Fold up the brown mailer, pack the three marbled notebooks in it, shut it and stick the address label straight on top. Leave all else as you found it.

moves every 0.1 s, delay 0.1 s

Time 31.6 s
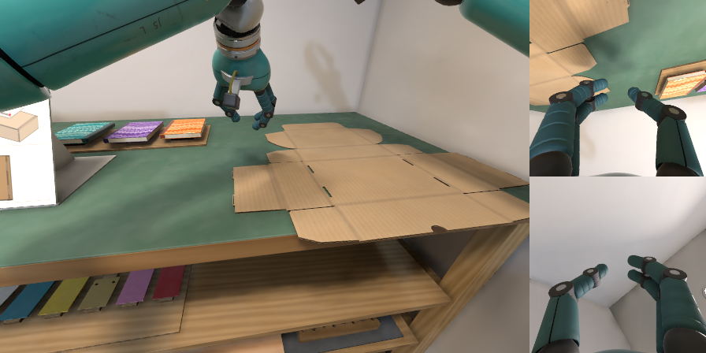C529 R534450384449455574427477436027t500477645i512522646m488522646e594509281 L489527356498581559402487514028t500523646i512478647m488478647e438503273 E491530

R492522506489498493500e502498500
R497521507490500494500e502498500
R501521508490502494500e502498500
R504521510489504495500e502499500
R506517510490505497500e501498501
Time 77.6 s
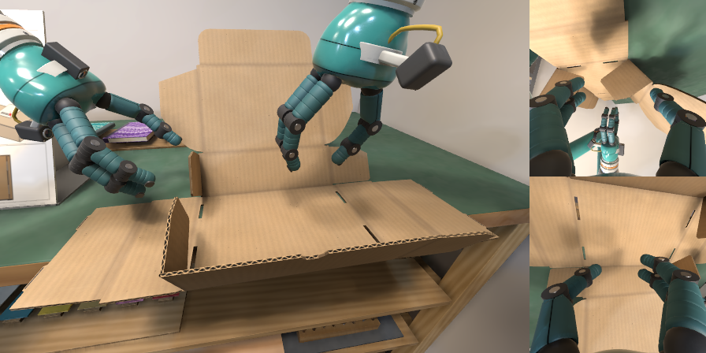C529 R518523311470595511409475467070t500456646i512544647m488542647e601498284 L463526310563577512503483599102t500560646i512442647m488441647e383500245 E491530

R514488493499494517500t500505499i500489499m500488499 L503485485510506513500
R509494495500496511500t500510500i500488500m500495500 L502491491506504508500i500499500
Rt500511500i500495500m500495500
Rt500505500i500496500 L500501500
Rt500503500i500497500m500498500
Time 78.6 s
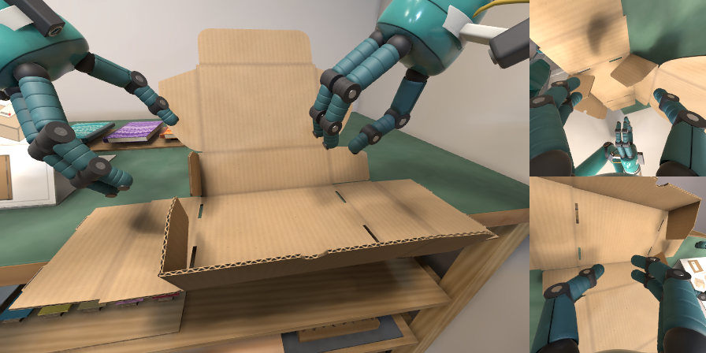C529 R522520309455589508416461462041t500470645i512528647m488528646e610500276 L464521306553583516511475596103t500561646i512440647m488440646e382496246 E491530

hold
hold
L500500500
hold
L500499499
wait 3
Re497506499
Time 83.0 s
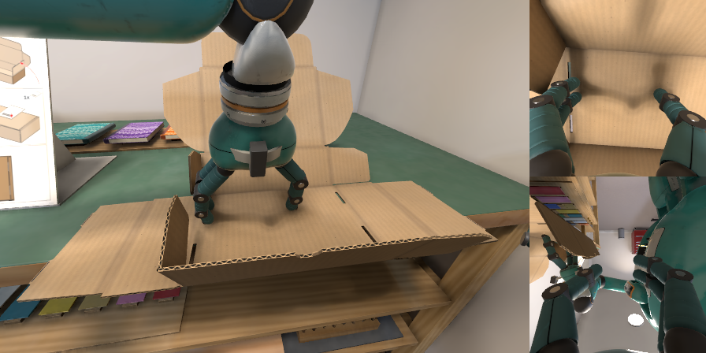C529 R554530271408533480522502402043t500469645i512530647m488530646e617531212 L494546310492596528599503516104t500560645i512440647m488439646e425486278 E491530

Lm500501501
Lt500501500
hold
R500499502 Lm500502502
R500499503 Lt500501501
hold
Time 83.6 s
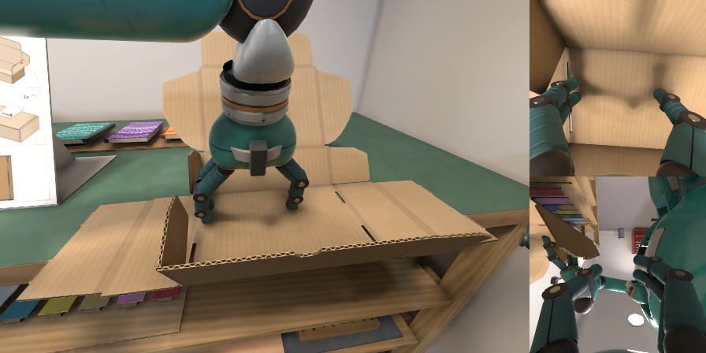C529 R554530272408533480522501402043t500469645i512530647m488530646e617531212 L494546310492596527599504516104t500560645i512440647m488439646e425486278 E491530

R500499501 Lt500502501m500502501
Lm500503501
hold
R498508505500500499500
R494524512500500497500
R490525524499498494500
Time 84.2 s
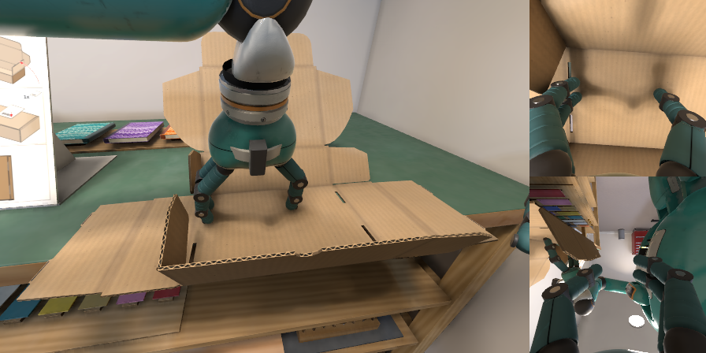C529 R553534274408535480522501402043t500469645i512530647m488530646e616531214 L493546310492596527599503516104t500561646i512440647m488440647e425486278 E491530

R489511538498495489500 Lt500502500
R482499542499494485500
R469494535500495484500t500498501e493491560
R460494522499496487500e486496549
R459497511499497491500e482500537
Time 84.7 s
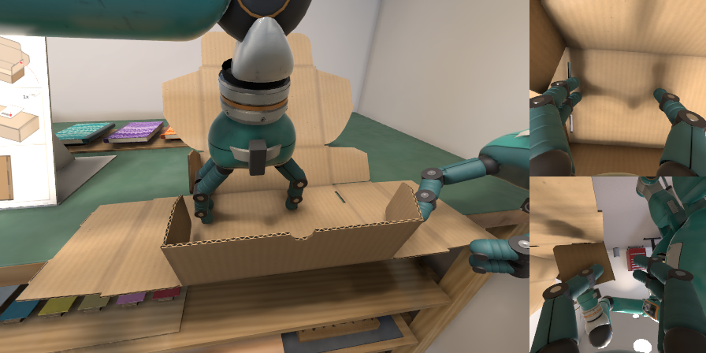C529 R540536290421554470530492405042t500470645i512530647m488530646e613528242 L493545310492596527599503516104t500561646i512440647m488440647e425486278 E491530

R469500505499498496500t500497501
R484500502t500498500
R497500501500500500500
R500500501 Lt500502499m500503501
hold
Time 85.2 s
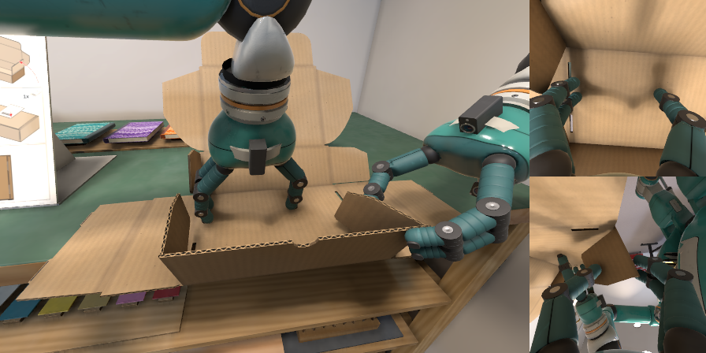C529 R532536291424557469532490406046t500467646i512530647m488531647e609529248 L493546310492596527599504516104t500561645i512440647m488440646e425486278 E491530

Rt500501500
hold
R500501501m500498500
Lt500502501
Rt500501500
R500501501 Lt500501501
Rt500502500
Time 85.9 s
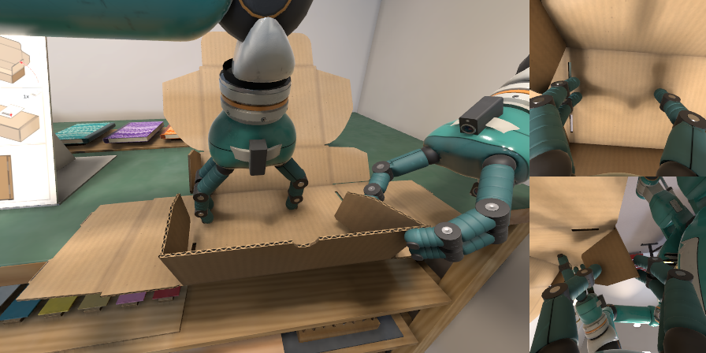C529 R532536291424557469532491406045t500468646i512530647m488530647e609529248 L493546310492596527599504516104t500561645i512440647m488440646e425486278 E491530

Rt500505500i500496500m500499500
R497501501t500513500i500488500
R493501501499499500500t500505498i500496499m500495499
R491501502t500513495i500491497m500487497
R491501502499499499500t500516493i500488495m500483495
R491502502i500488496
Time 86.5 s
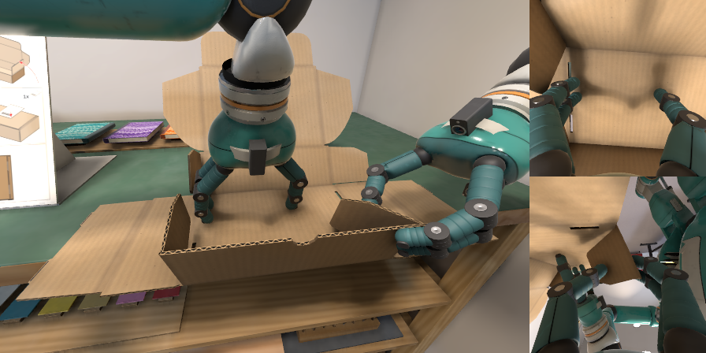C529 R529536291424556467533490406026t500480643i512521645m488525645e607529250 L493546310492596527599504516104t500561646i512440647m488440646e425486278 E491530

R491501502t500513496i500486496m500486497
R491501502500499500500t500510497i500486496m500488498
R491501501t500509497i500486496m500490498
R493501501t500506498i500488496
Rt500505500i500486496m500491498 Lt500502500
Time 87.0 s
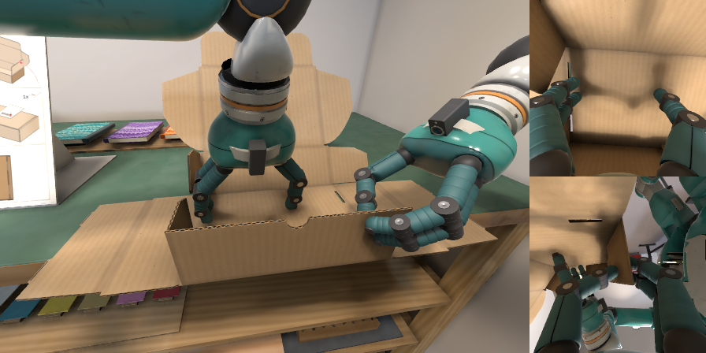C529 R525536291425557466534489407003t500493639i512513643m488513643e605529252 L493546310492596528599503516104t500560646i512440647m488439647e424486278 E491530

Rt500502501i500490498m500493499 Lm500505502
Rt500499502i500493499m500495499 L499512499499499501500t500503500
Rt500496503i500496500m500498500
Rt500493504i500498500m500500501
Rt500493503i500499500m500502501 Lt500504500m500506501
R502501502t500498501i500498500m500500501
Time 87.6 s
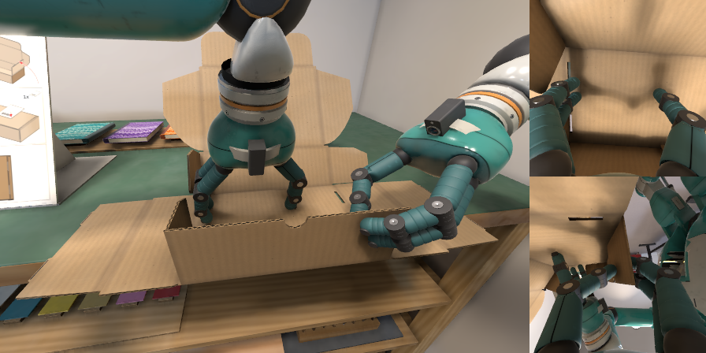C529 R524536291425557466534489407010t500487644i512514645m488514645e605530252 L493545310492596528599504516104t500561646i512440647m488440647e425486278 E491530

R523499503500501501500t500502499i500499500m500499500
R544497505501503502500i500500499m500500499
R549494512502505503500t500501498i500501499m500501499e522492482
R541491520503507503500t500499499i500503499m500503499e514492491
R524490535504506499500t500494500i500506500m500505500e505489512
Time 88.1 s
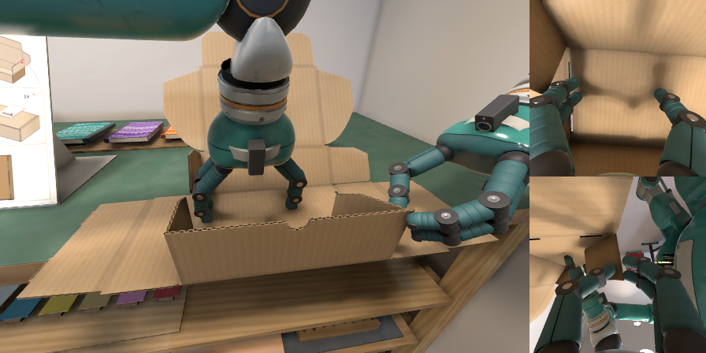C529 R543534296421555474527493404011t500487642i512515645m488515645e614526246 L493545310492596528599503516104t500561646i512440647m488440647e424486278 E491530

R508489548504505496500t500484502i500515501m500515501e496485532
R501489555503505494500t500482503i500515502m500515502e490482541 Lt500502499
R500488556503506494500t500485502i500512501m500512501e488480540
R500488555503506494500e486479539
R501489554503506494500i500503500m500503500
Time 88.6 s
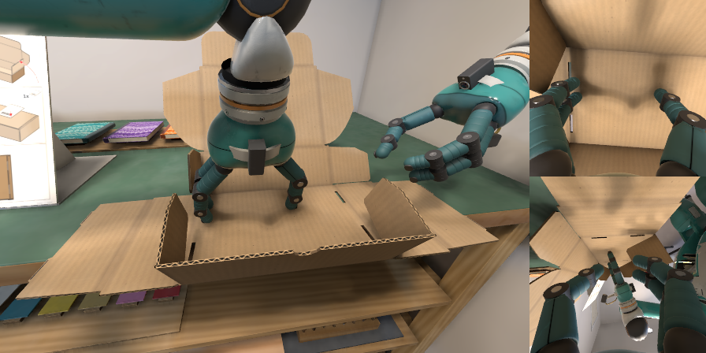C529 R545528321424562484519497402046t500468645i512531646m488531646e609516265 L493546310492596527599504516104t500561645i512440647m488440646e425486278 E491530

R501489555503506494500t500498500m500502500
R500490555504506494500
R498501553504506494500 Lt500502501
R496515549504505495500
R491528536502502499500
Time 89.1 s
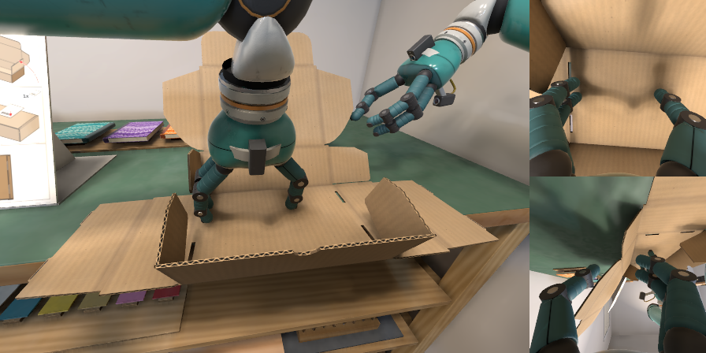C529 R545526352430571495508501400050t500466645i512533646m488533646e598503283 L493545310492596528599504516104t500561645i512440647m488440646e425486278 E491530

R487535517499499502500
R492531489495496506500
R498520466492493509500e504524484
R500506456490491512500
R493505454489489512500i500508501
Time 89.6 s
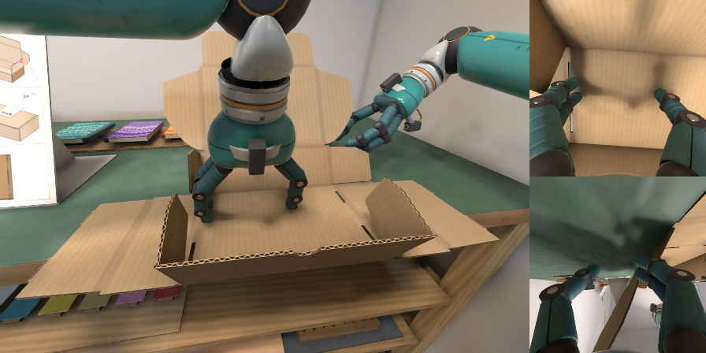C529 R541535345422560482518493402045t500466645i512525645m488531646e594509282 L493546310492596528599503516104t500561646i512440647m488440646e425486278 E491530

R477511460491490513500i500511503e502522485
R464505472493491515500e492519492
R460504483495493511500i500501500 Lm500506502
R461507491497495505500m500503501
R476504498499497502500m500502501
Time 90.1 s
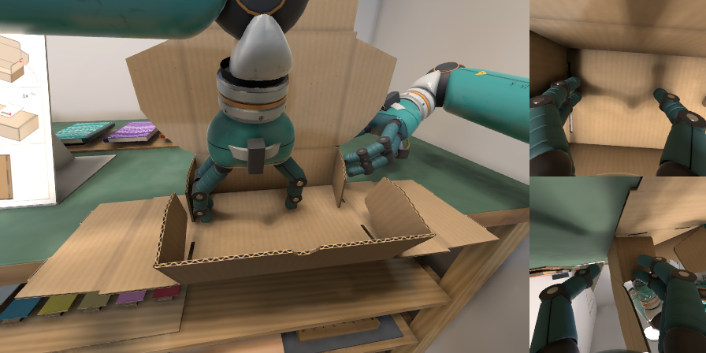C529 R526537330417542464534486407051t500466645i512535647m488533646e589517279 L493545310492596528599503516104t500561646i512440647m488440646e425486278 E491530

R492503501i500499500
hold
hold
R500501501m500499500
hold
R499502500t500508500i500492500
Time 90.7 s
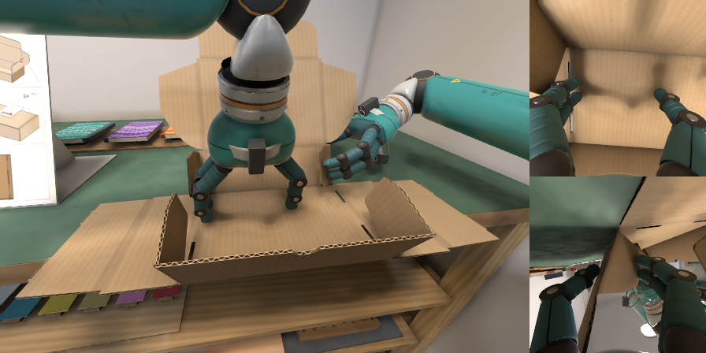C529 R522538330417541462535486407051t500466645i512533647m488535647e587517279 L493545310492596528599504516104t500561646i512440647m488440647e425486278 E491530

R496502499499500499500t500512500i500488500
R494502498499499499500t500512500i500488500 Lm500506501
R493501498t500508498i500494498m500491498
R493502497499499500500t500515494i500489496m500482496 Lt500502499
R493502497t500522489i500483493m500477493
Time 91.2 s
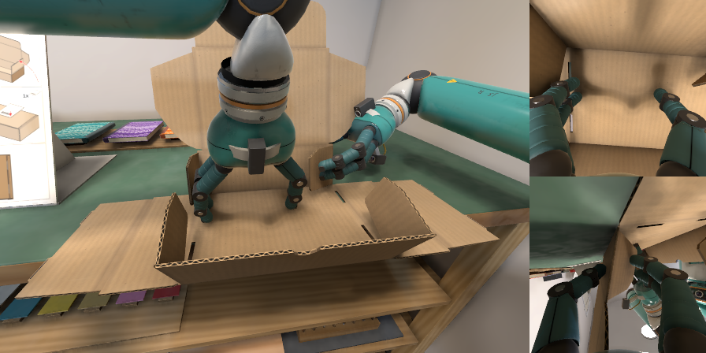C529 R520539329418542461536485408033t500477645i512523646m488530646e586518279 L493545310492596528599504516104t500561646i512440647m488440646e425486278 E491530

R491502496t500520491i500485494m500484495
R490502495499498500500t500523491i500483495m500485496
R492501496m500489498 Lm500507502
R495500498t500514496i500489498m500487497
Rt500513496i500488497m500485495 Lt500503501
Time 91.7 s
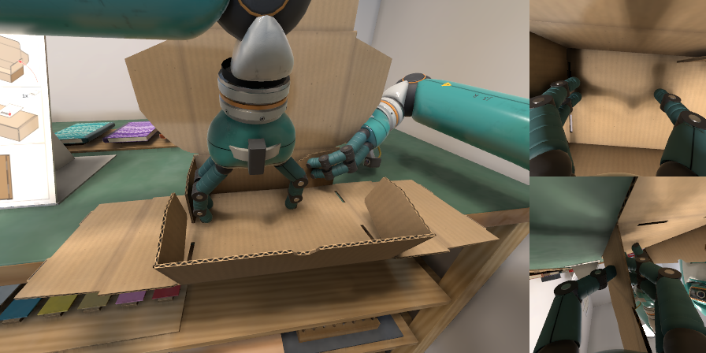C529 R518539328418541460537485408004t500491640i512511643m488513643e585518279 L493545310492596527599504516104t500561645i512440647m488439646e424486278 E491530

Rt500511496i500490497m500487495 Lm500508502
Rt500507498i500494499m500491497
R494501498500499500500t500502500i500498500m500495498
Rt500498501i500501501m500497499
Rt500496503i500503502m500499500 Lm500508502
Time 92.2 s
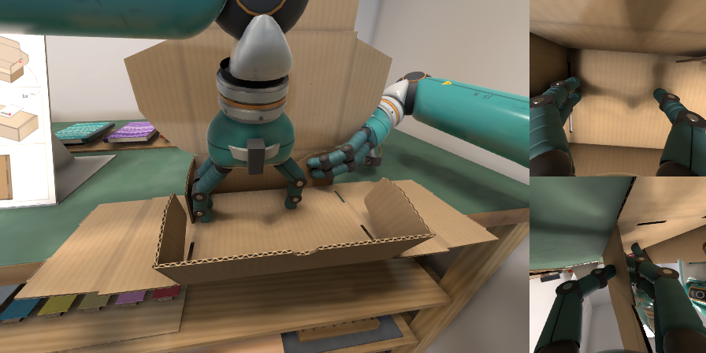C529 R518539328418541460537485408006t500490641i512511644m488513643e586518279 L493545310492596528599503516104t500561646i512440647m488439646e424486278 E491530

Rt500495503i500504502m500501501
R507501502500500499500t500499500i500501500 Lm500508502
R528499507500501498500t500504498i500498499m500500499 Lt500503500
R544496510502504495500t500503497i500499498m500501499
R547491512505507491500t500501498i500502499m500502499
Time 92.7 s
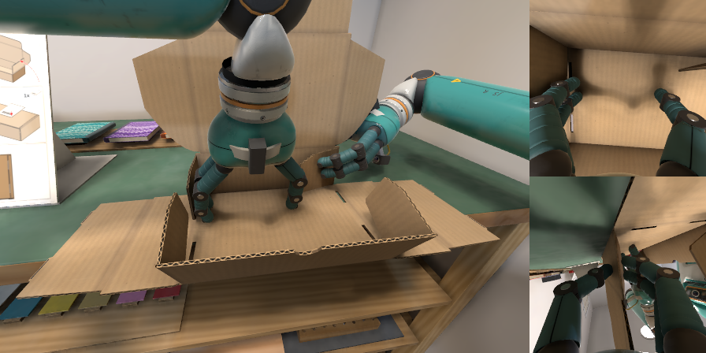C529 R528538329419544462535485407011t500486643i512512645m488515644e591516279 L493545310492596527599504516105t500562646i512440647m488440647e425486278 E491530

R536491510505507491500t500499499i500504500m500503500 Lm500507501
R517495505t500491501i500511501m500509501
Rt500486503i500514502m500512503 Lt500502500
Rt500487503i500512502
Rt500491502i500508501m500507502
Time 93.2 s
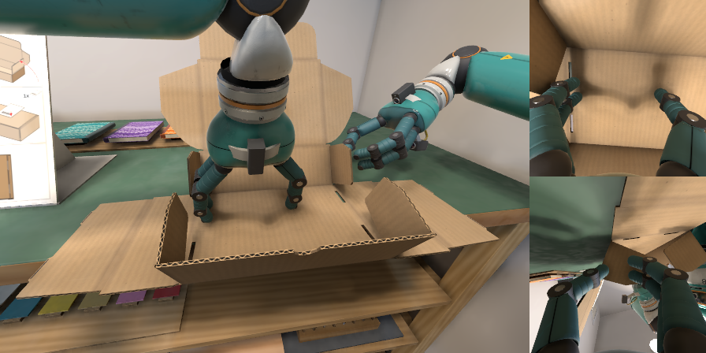C529 R537535332420552470527487405035t500474644i512526646m488526646e598513277 L493545310492596528599504516105t500562646i512440647m488440646e425486278 E491530

Rt500495501
Lm500507502
hold
R504495497503501501500t500499500e505505493 Lt500501500
R512480485509504502500e523510475
R519467474514506502500e537510461 Lm500507502
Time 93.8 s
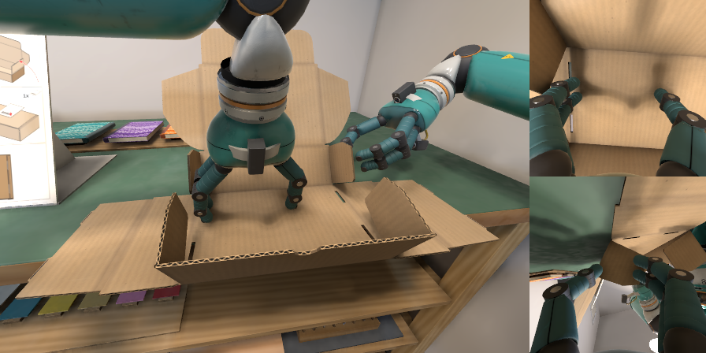C529 R538533331419552472527490404043t500469645i512530646m488529646e602515272 L493545310492596527599504516104t500561646i512440647m488440646e425486278 E491530

R521463469516507503500
R517469473513505503500
R509484486507502502500
hold
hold
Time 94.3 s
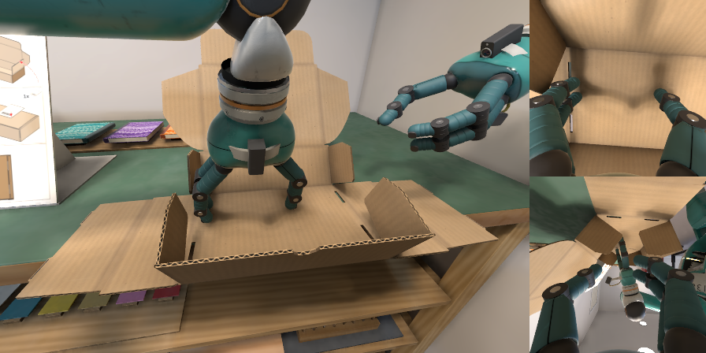C529 R546519319416554492518512402043t500469645i512530646m488529646e614517258 L493545310492596528599504516104t500561645i512440647m488440647e425486278 E491530

hold
Lt500501500
hold
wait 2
Re497504500
Re488512501
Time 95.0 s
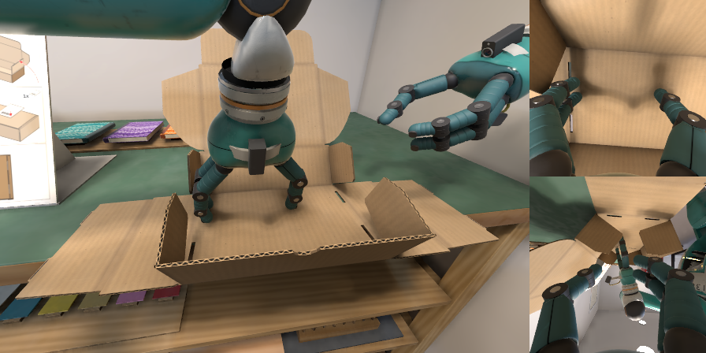C529 R546519319416553491518512402043t500469645i512530646m488529646e614517258 L493545310492596528599504516104t500561645i512440647m488440647e425486278 E491530

Re480518503
Re476519504
R501501502e474518505
Re476514505
hold
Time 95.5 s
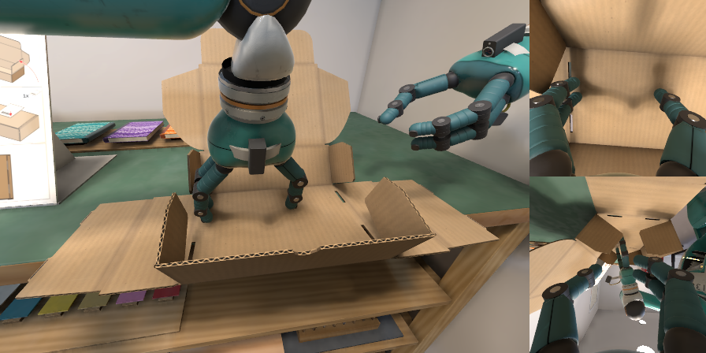C529 R546519319416553491518512402043t500469645i512530646m488529646e602526261 L493545310492596528599504516104t500561645i512440647m488440647e425486278 E491530

Lt500500501
R500501501
hold
hold
R505494491508500501500e513500487
R510487481515499502500e527498474 Lm500508501
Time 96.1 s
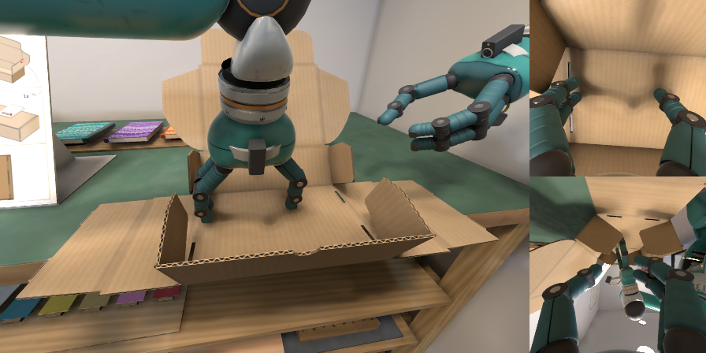C529 R547518318416553493518516403043t500469645i512530646m488529646e603527259 L493545310492596527599504516104t500561646i512440647m488440647e425486278 E491530

R511487477518496503500e529496471
R509491479517494503500e524496473
R508494481517494502500e519498474 Lt500501500
R507494482519493502500e512502477
R504497489529485501500e500506488 Lm500508502
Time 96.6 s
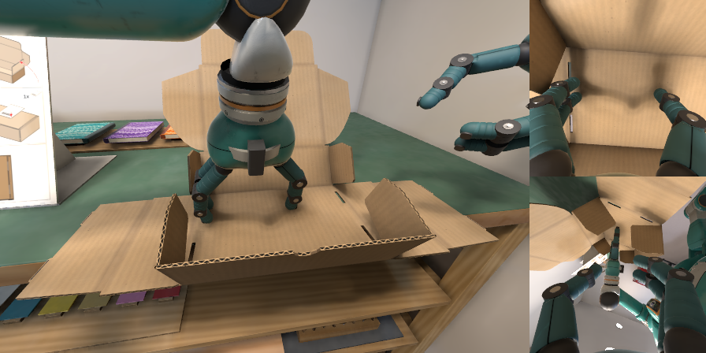C529 R552512306414550504527553420043t500469645i512530646m488529646e615526245 L493545310492596528599503516104t500561645i512440647m488440646e425486278 E491530

R502499498540476500500
R500500502546472499500e500500501
R500502502547472499500 Lt500499500
R501502501547472499500 Lt500499500
R500500501548472499500e499500500 Lt500499500
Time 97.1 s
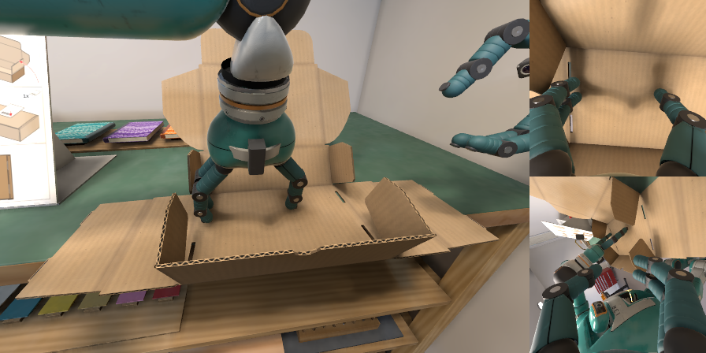C529 R552512305413550503550587506043t500469645i512530646m488529646e613527244 L493545310492596528599504516104t500561645i512440647m488439646e425486278 E491530

R500500501548472498500e504497498 Lt500500501
R500501501548472498500
R500502501548472499500e500501500
R500501502548472499500e503498499
R501501501547472498500
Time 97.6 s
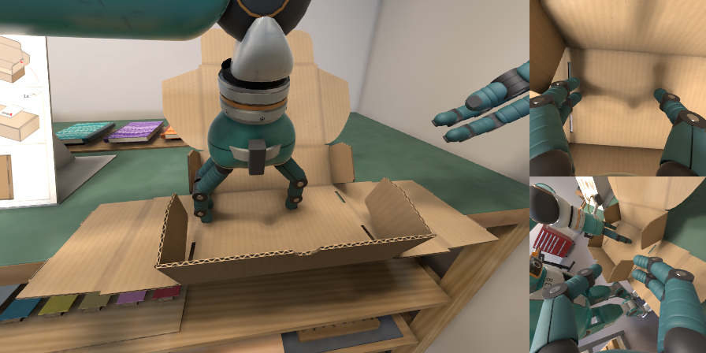C529 R552512305413550504530546583043t500469645i512530646m488529646e614527244 L493545310492596528599503516104t500561645i512440647m488440646e425486278 E491530

R500500501544474499500e498501501 Lm500509502
R500501501528484499500
R501501501510494500500 Lm500509503
hold
R500501502500500500500
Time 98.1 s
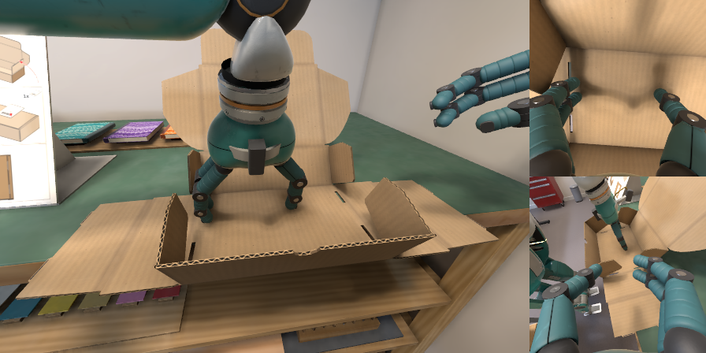C529 R552512305413550503507506600043t500469645i512530646m488529646e613527244 L493545310492596528599504516104t500561646i512440647m488440647e425486278 E491530

Lm500509502
Rt500499500i500501500m500501500
Rt500489502i500512502m500512502
Rt500464500i500532500m500532500
Rt500444490i500551493m500552493 Lm500509501
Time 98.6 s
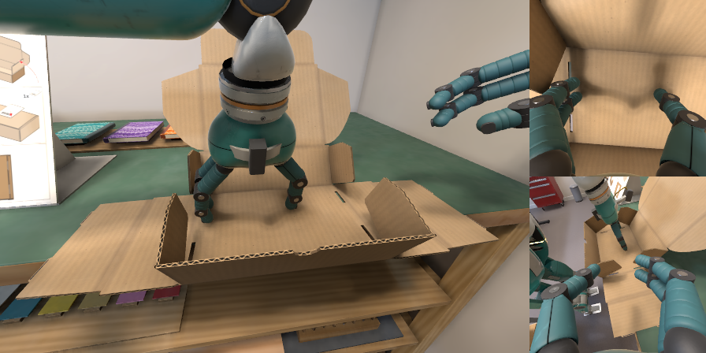C529 R552512305413550504508506600070t500455648i512542648m488542648e613527244 L493545310492596527599504516104t500561646i512440647m488440647e425486278 E491530

Rt500444480i500559481m500556484
Rt500464481m500543481
Rt500482487i500523486
Ri500508494
hold
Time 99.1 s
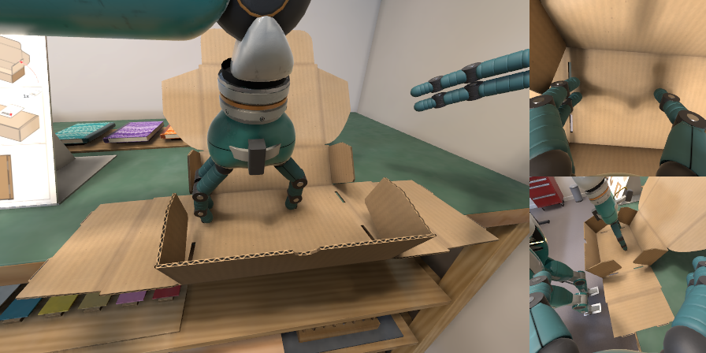C529 R552512305413550504508506600126t500400628i512601629m488601630e613527244 L493545310492596528599504516104t500561646i512440647m488440647e425486278 E491530

hold
R484509499501501500500
R468517498503502500500
R461520497504502500500 Lt500499500
R464520497503502500500
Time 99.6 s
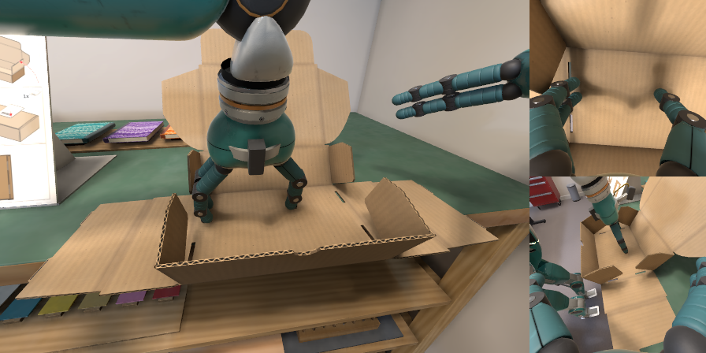C529 R539519304414550508510501600126t500398626i512602629m488602629e609532242 L493545310492596528599504516104t500561645i512440647m488440646e425486278 E491530

R474526498502501501500 Lt500499500
R486532500501501502500
R495536501501501502500
R499537501501500502500
R500537502500500502500
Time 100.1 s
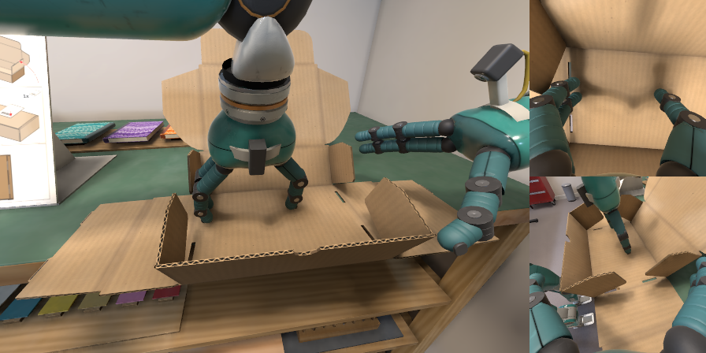C529 R533536304412547510511500599126t500398626i512602629m488602629e603539233 L493545310492596528599504516104t500561645i512440647m488440646e425486278 E491530

R500534505500500502500e489509488
R498523512500499502500 Lt500499501
R496511520500498501500
R495504525500498500500
R495502523500497499500
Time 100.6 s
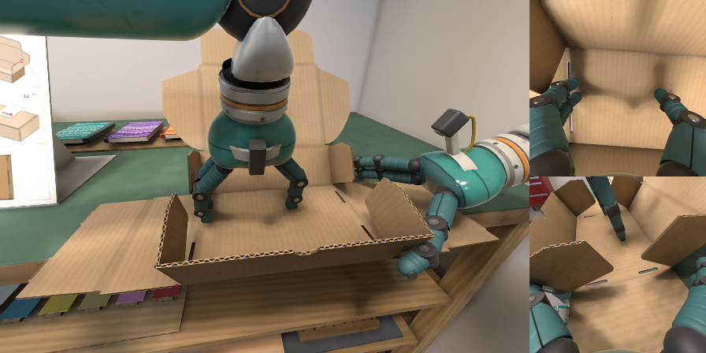C529 R531545312411545507508500600126t500397625i512602629m488602629e598540237 L493545310492596528599504516104t500561645i512440647m488440646e425486278 E491530

R492501515500493499500
R490501506500489500500 Lm500510502
R488501502500487500500t500502501
R488501502500488500500
R491500501500492500500 Lt500498501
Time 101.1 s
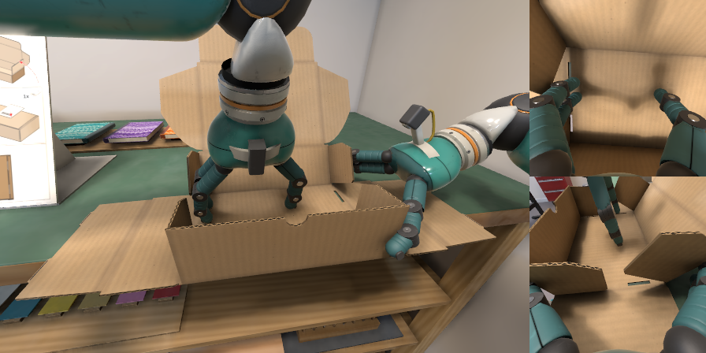C529 R527545313411545491490501599126t500398625i512603628m488602629e596537249 L493545310492596528598504517104t500561645i512440647m488439646e425486278 E491530

Lt500499501
hold
Ri500498502
Rm500495503 Lt500496500i500504500m500510501
R496499498i500498501m500487508 Lt500489500i500512500m500514500
R497497497 Lm500513500
